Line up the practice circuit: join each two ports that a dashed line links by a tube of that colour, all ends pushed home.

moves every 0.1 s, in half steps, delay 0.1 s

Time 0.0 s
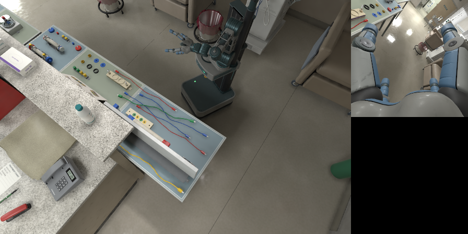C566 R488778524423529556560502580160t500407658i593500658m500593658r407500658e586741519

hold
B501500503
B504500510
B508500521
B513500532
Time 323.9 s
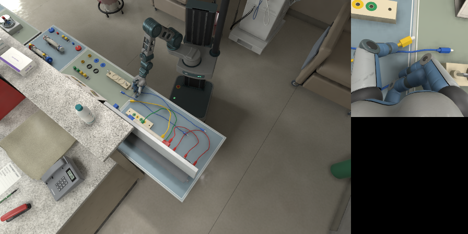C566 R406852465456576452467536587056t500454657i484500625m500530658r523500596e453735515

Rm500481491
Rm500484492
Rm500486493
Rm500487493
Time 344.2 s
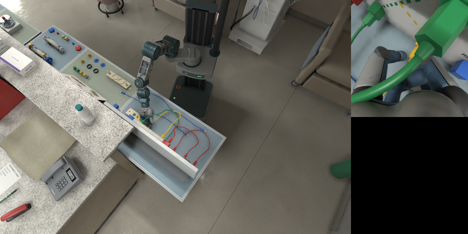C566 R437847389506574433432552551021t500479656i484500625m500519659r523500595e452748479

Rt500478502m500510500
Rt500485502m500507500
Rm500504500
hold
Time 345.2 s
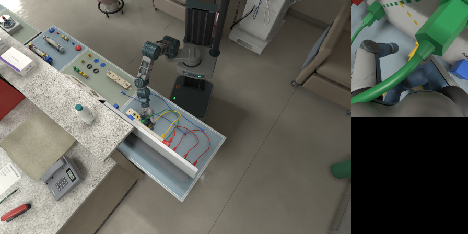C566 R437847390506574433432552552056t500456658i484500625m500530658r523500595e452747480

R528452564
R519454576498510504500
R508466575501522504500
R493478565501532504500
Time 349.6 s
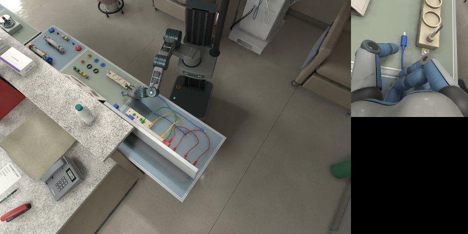C566 R394853465443570543581539544045t500456658i484500625m500520657r523500595e464781483

Rm500483491
Rm500485492
Rm500486492
Rm500489494
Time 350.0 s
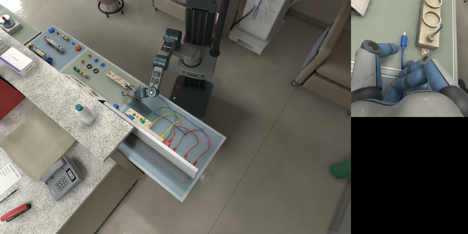C566 R394853465443570543581539544025t500457658i484500625m500500647r523500595e464781483

hold
hold
R490504510
R480508519500502500500
R472512526
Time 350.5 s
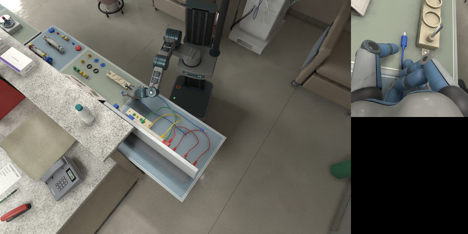C566 R393853466443570543581539544020t500457658i484500625m500496645r523500595e464782483

R470514526500502500500
R470516526499502501500
R471518525
R480522519500502500500
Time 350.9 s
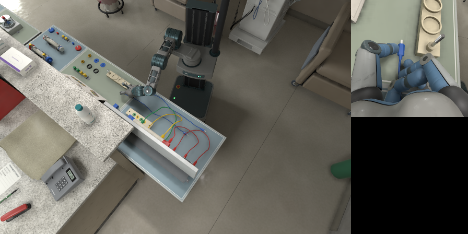C566 R387856471444570544582539542020t500457658i484500625m500496645r523500595e460783486

R488526511
R496524504
R499518501
Re503516506
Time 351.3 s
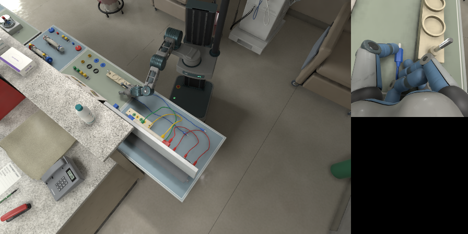C566 R384861474444570544582539542020t500457658i484500625m500496645r523500595e458787487

Rt500502499
hold
Rt500503499
hold
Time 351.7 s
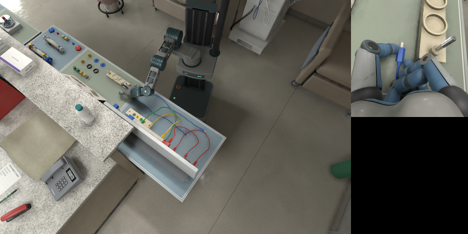C566 R384862474444571544582539542019t500457657i484500625m500496645r523500595e459788487

hold
Rt500506500
Rt500512505
hold
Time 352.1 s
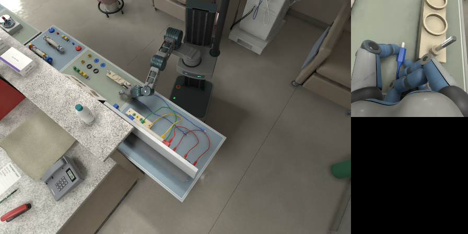C566 R384862474444571543582539541017t500459657i484500625m500496645r523500595e459788487

Rt500512504m500495496
Rt500512502m500491492
Rt500513502m500488488
Rt500517499m500485485
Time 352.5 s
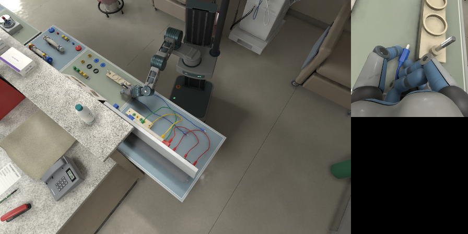C566 R384861474444570543582540542010t500467664i484500625m500496645r523500595e459788487

hold
Rm500486486
Rm500491493
Rm500488491
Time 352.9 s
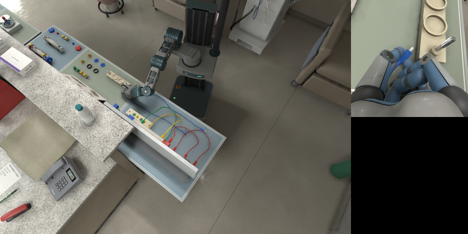C566 R384861474443570543582540542004t500471666i483500624m500494643r523500595e459788487

hold
hold
Rt500537484m500487490
Rm500487489
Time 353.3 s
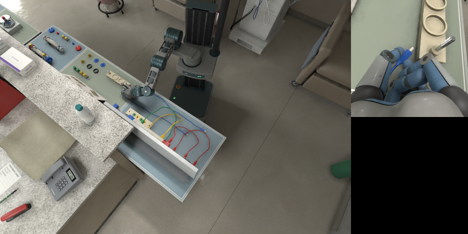C566 R384861474443570544582540542004t500471666i483500624m500494643r523500595e459788487

Rt500537483
Rt500536483m500486488
Rt500536483m500486487
hold
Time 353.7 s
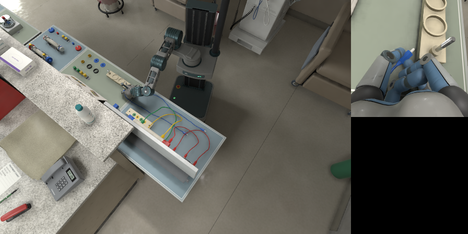C566 R384861474443570543581540542003t500474666i483500624m500496644r523500595e459788487

hold
hold
hold
R500496500500500497500
R496482498500500500500
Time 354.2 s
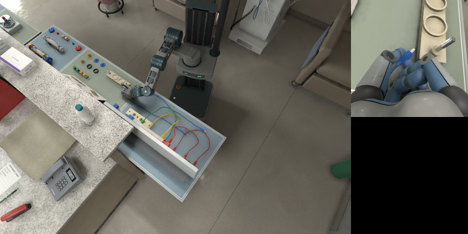C566 R384861474443570543581540542003t500475666i483500624m500496644r523500595e459788487

R489466497
R484454498501498499500
R473446503503492494500
R459438512503486492500
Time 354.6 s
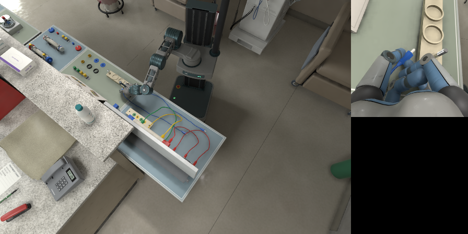C566 R381854473443570543581540543003t500475665i483500625m500497644r523500595e458785487

R440438524505478487500
R427442530508472485500
R423444535509470486500
R421442533507470490500e468466544
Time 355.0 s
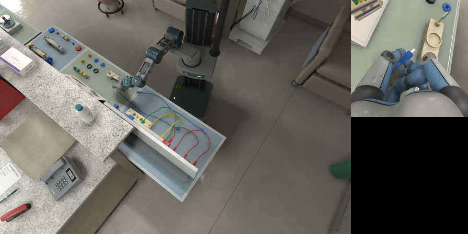C566 R368841478443574537576530558003t500475665i483500625m500497644r523500595e452775493

R423442535506470495500e473474547
R424440536504472499500
R434434532506472503500
R445422527506472503500
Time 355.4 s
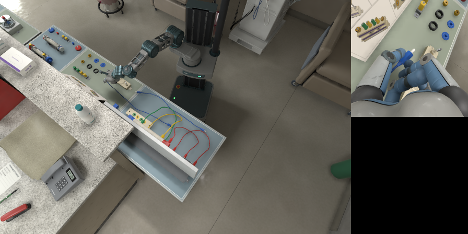C566 R352829485439574528563524573003t500475665i483500625m500497644r523500595e446768502

R463410519504474502500
R477404516503476503500
R488400511501476504500
R493398510501478504500
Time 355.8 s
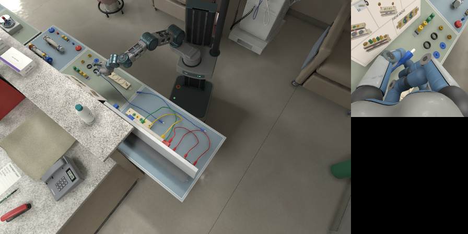C566 R345811488433572519548523585003t500475665i483500625m500497644r523500595e445759510

R496398507501478504500
R496400507503478506500e520462533
R495398510503476509500e516468534
R494398508501476510500
